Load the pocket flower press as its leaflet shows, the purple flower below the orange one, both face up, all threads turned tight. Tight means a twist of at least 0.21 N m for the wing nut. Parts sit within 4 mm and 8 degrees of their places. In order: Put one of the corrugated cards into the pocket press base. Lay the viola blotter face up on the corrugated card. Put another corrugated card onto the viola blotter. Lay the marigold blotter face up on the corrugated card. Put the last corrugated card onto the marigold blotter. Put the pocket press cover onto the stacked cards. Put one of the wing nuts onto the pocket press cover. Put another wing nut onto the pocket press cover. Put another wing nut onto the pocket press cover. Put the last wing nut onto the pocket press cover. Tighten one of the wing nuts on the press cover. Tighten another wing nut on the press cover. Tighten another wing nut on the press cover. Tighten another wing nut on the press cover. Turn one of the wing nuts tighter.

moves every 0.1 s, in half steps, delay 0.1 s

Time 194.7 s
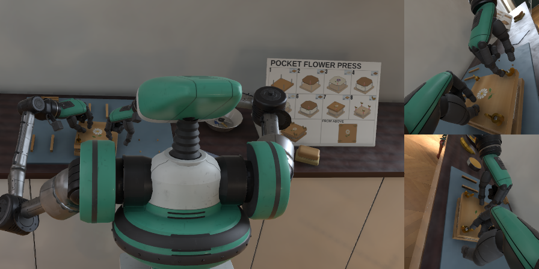C536 R470775604499600500405499530021t515524624i515576626m506543574r490540566l479539559e577719588 L441775615530591528431541440000t516463624i516442626m506457575r490460566l479461560e412776515

R497502503500500500500i500489499
R495502503i500487498
Ri500488498 Lt499517503
Ri501489498
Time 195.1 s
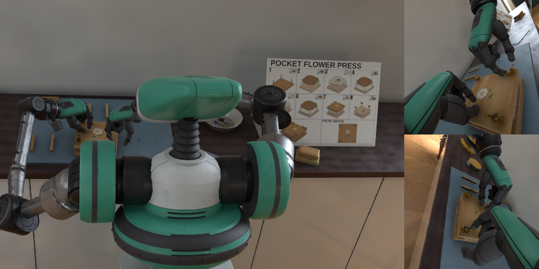C536 R469775604499600500405499530019t515524624i514572626m506543574r490540566l479539559e577719588 L441775616530591528431541440000t516463624i516442626m506457575r490460566l479461560e412776515

Ri501488497 Lt499518503
hold
R501500504i501487497
R496496505499502498500 Lt498518504
R494486509499504496500i502487497
R496472514
R495470528500504500500i501490498
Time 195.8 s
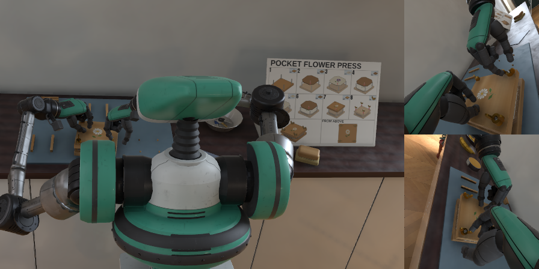C536 R468774605500600500405500531017t515524624i515568625m506543574r490540566l479539559e575718588 L441775616530591528431541440000t516463625i516442626m506457575r490460566l479461560e412776515

R490480553500508500500i500499500 Lt498518502
R484492574500512500500i499508502 L501522502
R482496582500512500500i499509502 Lt499518502
R483496576500512500500
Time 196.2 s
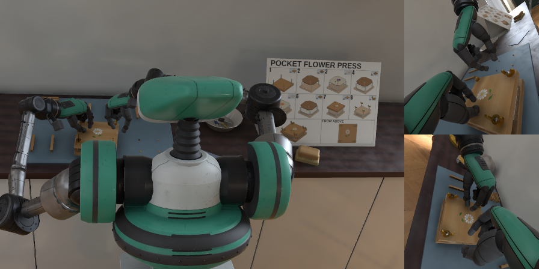C536 R466769617501600500407501537015t515524624i516564624m506544574r490540566l479539559e569719588 L441775616530591528431541440000t515464624i516442626m506457575r490460566l479461560e412776515

R488498561500510500500
R491500541
R494500521i500501500
R498500508
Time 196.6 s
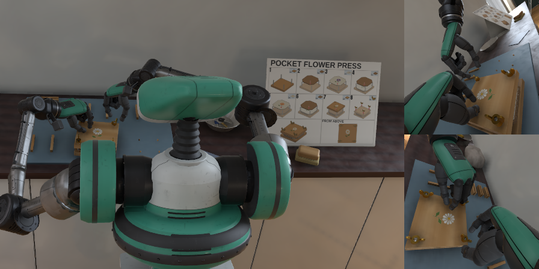C536 R464768628501600499409501542017t515524624i515568625m506544574r490540566l479539559e564720588 L441775616530591528431541440000t515464624i516442626m506457575r490460566l479461560e412776515

hold
hold
R509514506
R518524511e516504502
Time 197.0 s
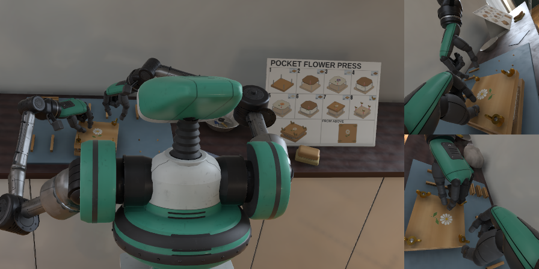C536 R464768629500600500409501542017t515524624i515568625m506544574r490540566l479539559e564720588 L441775616530591528431541440000t515464624i516442626m506457575r490460566l479461560e412776515

R516530511
R507528506
R501520502
Lt499517502
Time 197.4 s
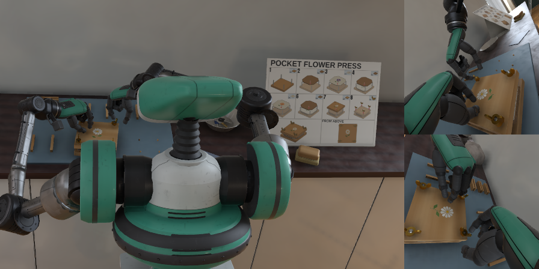C536 R467774630500600500409501542017t515524624i515569625m506544574r490540566l479539559e566722588 L441775616530591528431541440000t515464624i516442626m506457575r490460566l479461560e412776515

hold
hold
R510502503
R518502503
R521502499 Lt499516503
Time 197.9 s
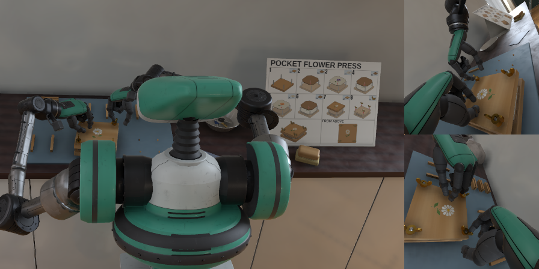C536 R468774630501600500409501542017t515524624i515569625m506544574r490540566l479539559e567722588 L441775616530591528431541440000t515464623i516442626m506457575r490460566l479461560e412776515

R520502495 L502520501
R517502492i500496500
R511502489i500495499
R504502486i500494499 Lt499516504
